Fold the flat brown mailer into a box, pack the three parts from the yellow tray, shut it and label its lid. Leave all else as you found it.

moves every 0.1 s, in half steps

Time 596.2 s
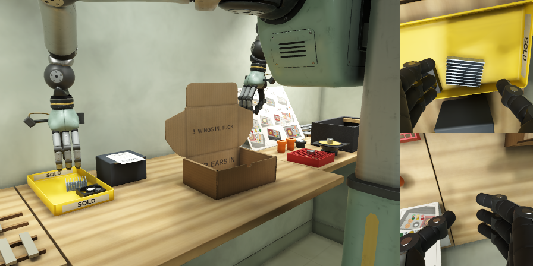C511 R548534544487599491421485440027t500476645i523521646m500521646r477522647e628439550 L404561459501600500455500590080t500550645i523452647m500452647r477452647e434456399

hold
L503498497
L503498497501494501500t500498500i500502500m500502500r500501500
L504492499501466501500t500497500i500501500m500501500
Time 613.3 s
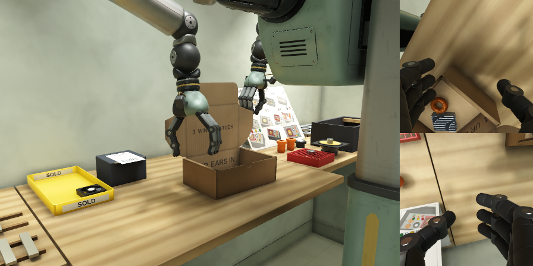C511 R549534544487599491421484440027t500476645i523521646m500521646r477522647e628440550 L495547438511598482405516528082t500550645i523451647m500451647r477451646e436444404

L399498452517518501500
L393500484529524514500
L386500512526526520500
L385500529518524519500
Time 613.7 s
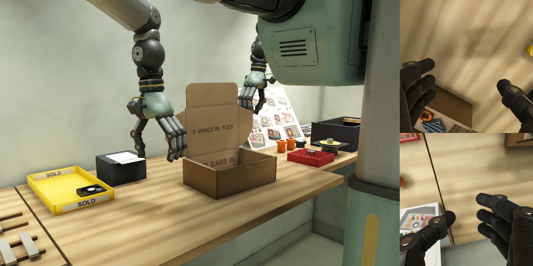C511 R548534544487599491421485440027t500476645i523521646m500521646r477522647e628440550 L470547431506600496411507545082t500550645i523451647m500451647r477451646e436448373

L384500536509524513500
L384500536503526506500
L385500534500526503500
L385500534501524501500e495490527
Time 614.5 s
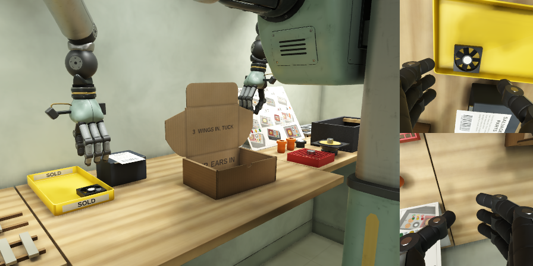C511 R548534544487599491421485440027t500476645i523521646m500521646r477522647e628440550 L425552445501600500431501572082t500550645i523451647m500451647r477451646e435449380

L496548501
hold
hold
hold
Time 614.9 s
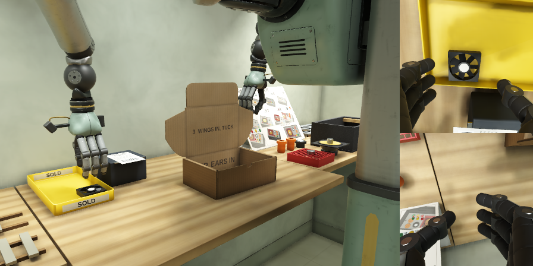C511 R548534544487599491421485440027t500476645i523521646m500521646r477522647e628440550 L423561445501600500434500575082t500550645i523451647m500451647r477451646e434452381

hold
hold
L500500500
hold
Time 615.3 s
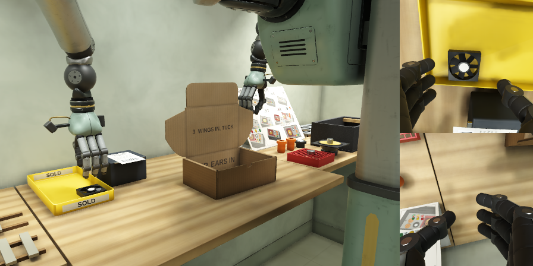C511 R548534544487599491421485440027t500476645i523521646m500521646r477522647e628440550 L423561445500600500434500575082t500550645i523451647m500451647r477451646e434452381

L503498500
hold
hold
hold
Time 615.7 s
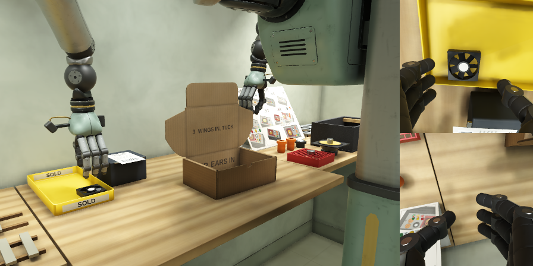C511 R548534544487599491421485440027t500476645i523521646m500521646r477522647e628440550 L423561446501600500434500575082t500550645i523451647m500451647r477451646e434452381

L501530499500496500500t500501500i500499500m500499500r500499500
L503560497500492500500
L503560497e497542514
L501544499501498501500i500499500
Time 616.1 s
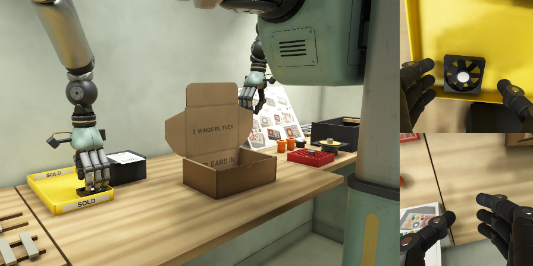C511 R548534544487599491421485440027t500476645i523521646m500521646r477522647e628440550 L424572446501600500431501572083t500551645i523451647m500450647r477451646e434458384

L503538497
L501532499
L501520499
hold
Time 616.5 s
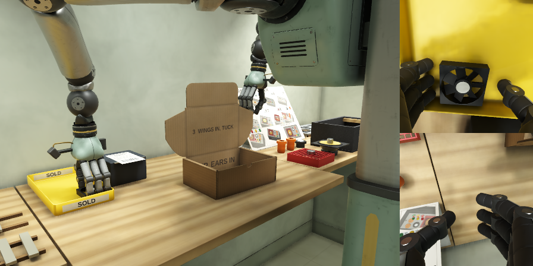C511 R548534544487599491421484440027t500476645i523521646m500521646r477522647e628440550 L424577445500600500431500572084t500551645i523450646m500450646r477450646e434461385

hold
hold
Lt500498500i500502500m500502500r500502500
Lt500495500i500506500m500506500r500506500
Lt500491500i500509500m500509500r500509500
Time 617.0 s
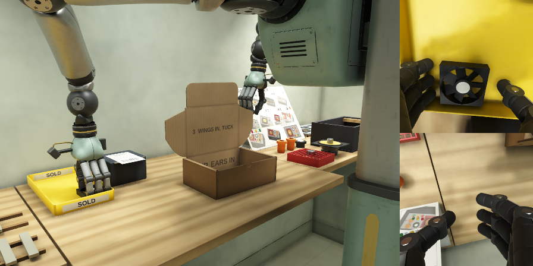C511 R548534544487599491421484440027t500476645i523521646m500521646r477522647e628440550 L424577445501600500431501572083t500550645i523450646m500450646r477451646e434461386

Lt500489500i500512500m500512500r500512500
Li500513500m500513500r500513500
L500504500t500494500i500513500m500512500r500512500
Lt500495500i500512500m500512500r500512500
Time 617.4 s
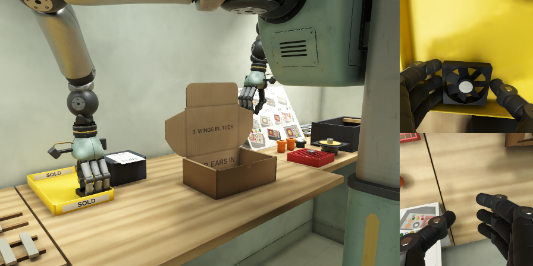C511 R548534544487599491421484440027t500476645i523521646m500521646r477522647e628440550 L424577445501600500431501572060t500540645i523462646m500462646r477463646e434462386

Lt500492500i500512500m500512500r500511500
Lt500498500i500500501m500499500r500499500
Lt500491499i500501500m500499500r500501500
Lt500486497i500502499m500502499r500503499
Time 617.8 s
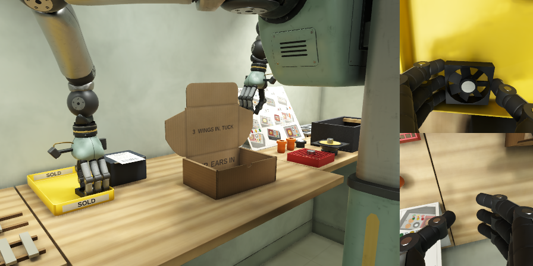C511 R548534544487599491421484440027t500476645i523521646m500521646r477522647e628440550 L424577446501600500431501572057t500540645i523464646m500465646r477466646e434462386

Lt500485497i500505499m500505499r500506499
L502500496t500486498i500508499m500508499r500508499
L502480496r500509499
L503452497
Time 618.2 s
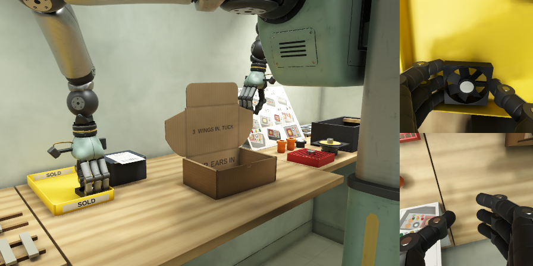C511 R548534544487599491421485440027t500476645i523521646m500521646r477522647e628440550 L424576445501600500431500572055t500538645i523464646m500465646r477466646e434461385

L503416500r500508499
L504398499
L503430497
L501476499
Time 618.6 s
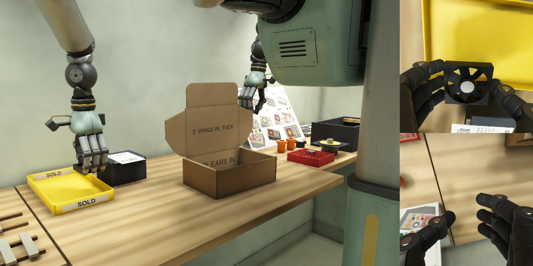C511 R548534544487599491421484440027t500476645i523521646m500521646r477522647e628440550 L424559445500600501431499572055t500538645i523465646m500465646r477466646e434455379

hold
hold
L501498499
hold
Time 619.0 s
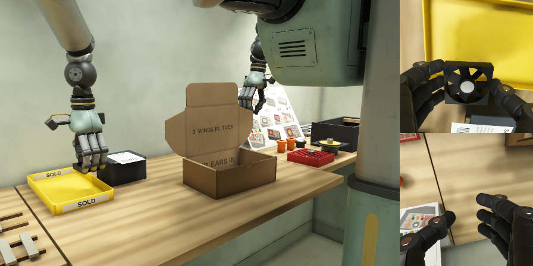C511 R548534544487599491421485440027t500476645i523521646m500521646r477522647e628440550 L424559446500600500431500572055t500538645i523465646m500465646r477466646e434455379

L503496497
L503496497
hold
hold
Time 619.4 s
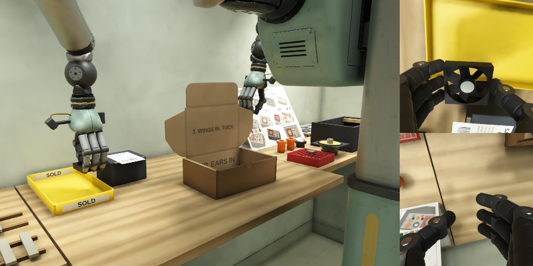C511 R548534544487599491421485440027t500476645i523521646m500521646r477522647e628440550 L424559445500600500431500572055t500538645i523465646m500465646r477466646e434455379

L526456490
L555420483500504500500e507470466
L589436473e509474465
L612476465499504501500e505496473
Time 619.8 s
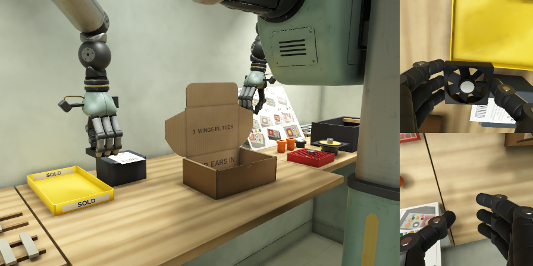C511 R548534544487599491421485440027t500476645i523521646m500521646r477522647e628440550 L437547441500600501432499574055t500538645i523465646m500465646r477466646e436451372

L623496463499504499500e504506480
L626500463499504499500e501504489
L623500463496504496500e498500510
L625500465491504490500
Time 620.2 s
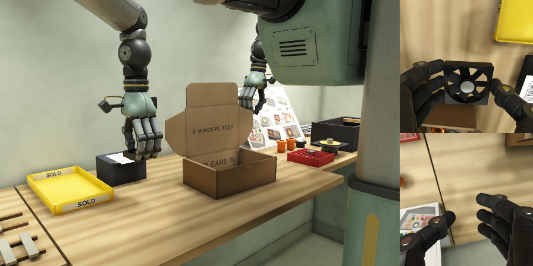C511 R548534544487599491421485440027t500476645i523521646m500521646r477522647e628440550 L464547433501600499435502576055t500538645i523465646m500465646r477466646e436452370

L624498473481504479500
L621500487473504473500
L612502525477504486500
L603502563489506502500e507480691
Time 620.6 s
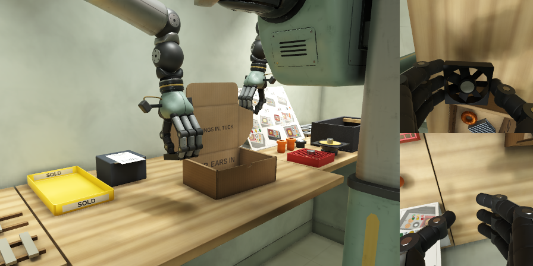C511 R548534544487599491421485440027t500476645i523521646m500521646r477522647e628440550 L486547432513598484438520576055t500538645i523465646m500465646r477466646e434450392

L592502589505506512500e534464691
L580504600519504515500e551470665
L569516594525502515500
L557534580525502510500
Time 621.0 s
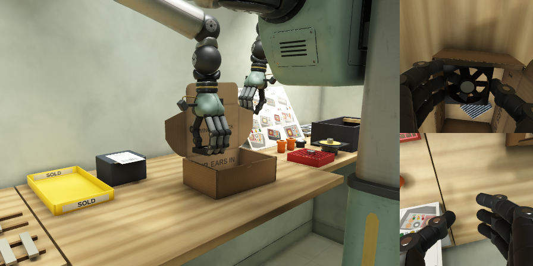C511 R549534544487599491421484440027t500476645i523521646m500521646r477522647e628440550 L504549452502600493439507579055t500538645i523465646m500465646r477466646e443446429

L534566553517502504500
L512590522
L498596504
L496588498
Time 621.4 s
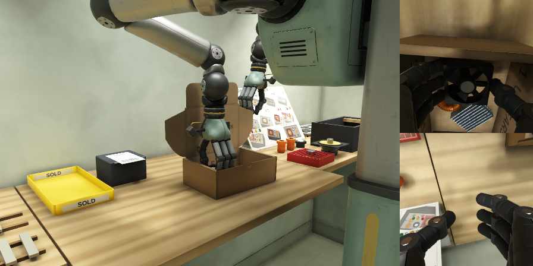C511 R548534544487599491421484440027t500476645i523521646m500521646r477522647e628440550 L509566460500600499439500580055t500538645i523465646m500465646r477466646e447460438

L500566497
L500548497
L500524497
hold
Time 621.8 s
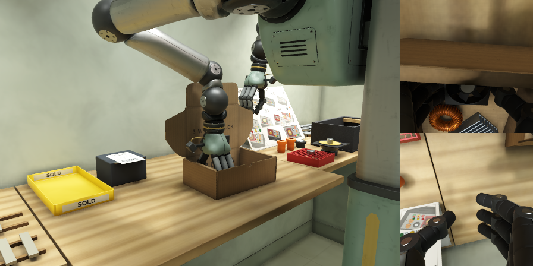C511 R549534544487599491421484440027t500476645i523521646m500521646r477522647e628440550 L509577460500600500440500580055t500539645i523465646m500466646r477467646e448468438

hold
Lt500489499i500505500m500505500r500505500
L500502497t500496500i500502500m500502500r500502500
L500500497t500501500i500499500m500499500r500499500
L500496497
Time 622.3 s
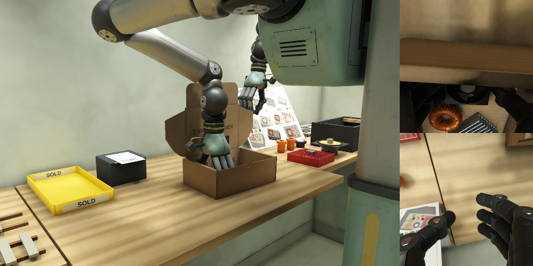C511 R548534544487599491421484440027t500476645i523521646m500521646r477522647e628440550 L509577460500600500439500580058t500540645i523464646m500465646r477466646e448468438

L500476497i500499500m500499500r500499500
L500450497t500501500i500499500m500499500r500499500
L500422497t500503500i500497500m500497500r500497500
L502402496t500506500i500494500m500493500r500492500
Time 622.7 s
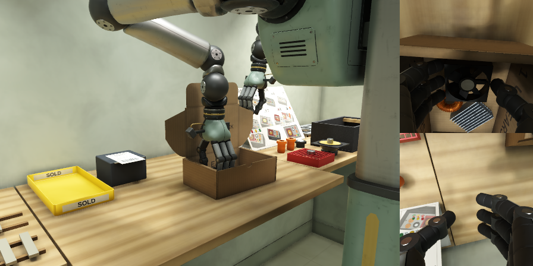C511 R548534544487599491421484440027t500476645i523521646m500521646r477522647e628440550 L509564460500600500439500580061t500542645i523463646m500463646r477464646e447462438

L502396496t500505500e496418490
L500404497t500502500e507402493
L500440497e506426495
Li500499501m500499501r500499501
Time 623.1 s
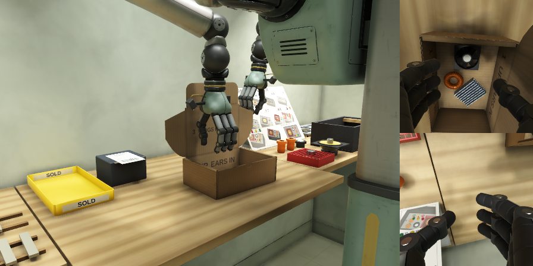C511 R549534544487599491421484440027t500476645i523521646m500521646r477522647e628440550 L509548460500600500440500580070t500545645i523458646m500458646r477457646e447443436

hold
L499500499
hold
B494501499
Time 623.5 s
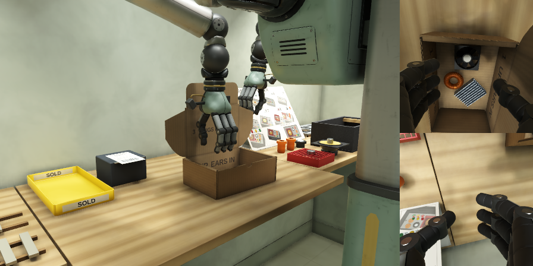C511 R548534544487599491421484440027t500476645i523521646m500521646r477522647e628440550 L508548460500600500440500580071t500545645i523457647m500457647r477457647e447443436

B483503498
B470506497
B459508496
B449509494
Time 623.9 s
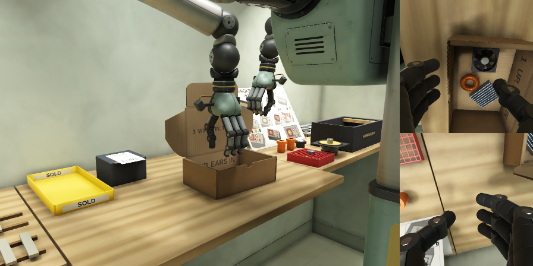C511 R557534532487599491421484441027t500476645i523521646m500521646r477522647e635440540 L516548448500600500440500580071t500545645i523457647m500457647r477457647e453443427

B442510493
B438512493
B438512493
B439511493
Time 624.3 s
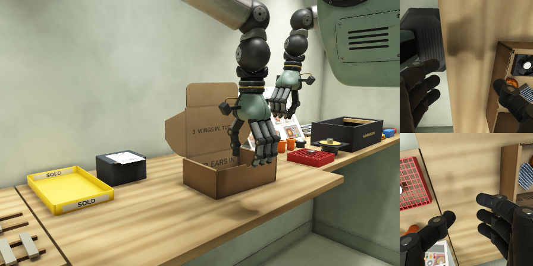C511 R573534508487599492419484443027t500476645i523521646m500521646r477522647e650440515 L530548425500600500442500582071t500545645i523457647m500457647r477457647e466443407

B441511494
B447510495
B454508495
B464506496
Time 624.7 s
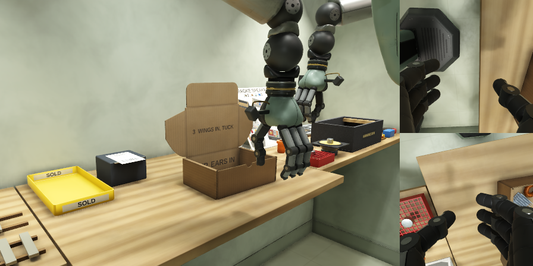C511 R585534489487599492418485444027t500476645i523521646m500521646r477522647e663440493 L541548406500600500443500582071t500545645i523457647m500457647r477457647e478443388

B477504497
B489502498
hold
hold
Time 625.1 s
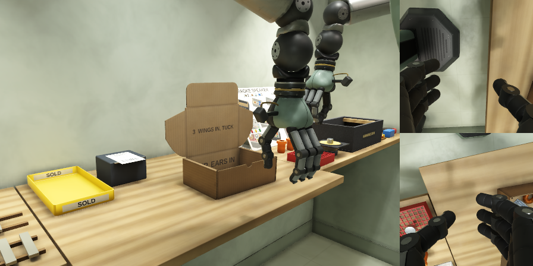C511 R587534485487599492418484445027t500476645i523521646m500521646r477522647e667440487 L543548403500600500444500583071t500545645i523457647m500457647r477457647e481443382

hold
hold
hold
hold
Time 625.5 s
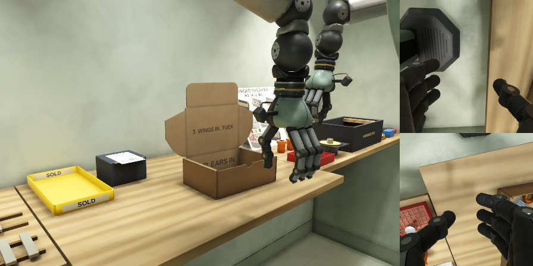C511 R588534485487599492418484445027t500476645i523521646m500521646r477522647e667440487 L543548403500600500444500583071t500545645i523457647m500457647r477457647e481443383

hold
hold
hold
R477486505503474506500 L459478521502498496500
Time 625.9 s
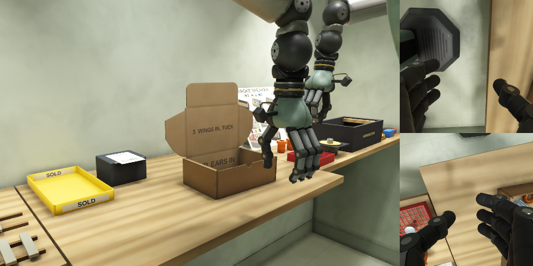C511 R587534486487599492420484443027t500476645i523521646m500521646r477522647e667440487 L543548404500600500444500583071t500545645i523457647m500457647r477457647e481443383

R454472509508448512500 L419458542506496492500t500496500i500504500m500504500r500504500
R443466512511438515500 L400450551508496490500t500493500i500507500m500507500r500507500
R441468513508438515500 L400450551506496489500t500489500i500510500m500510500r500510500
R445470517508436515500e463480501 L401448555506496489500t500488500i500512500m500512500r500512500e481480428
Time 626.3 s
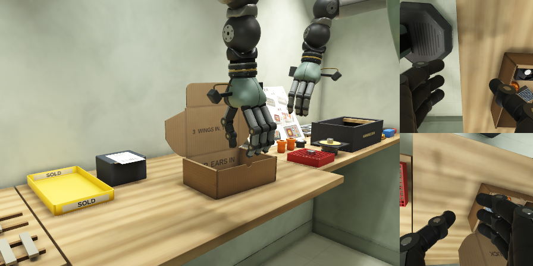C511 R575527489480597490456482412027t500476645i523521646m500521646r477522647e661437488 L521537416508600504441501581056t500538645i523465647m500465647r477464647e472439362

R448472520508438515500e459478500 L404450555506496492500t500488500i500512500m500512500r500512500
R451474523508438515500e459480500 L406450554506498492500t500488500i500511500m500512500r500512500
R449476527508438515500 L406450554506496492500t500494500i500506500m500506500r500506500
R442476537509438516500 L404452561506496492500t500494500i500504500m500504500r500505500
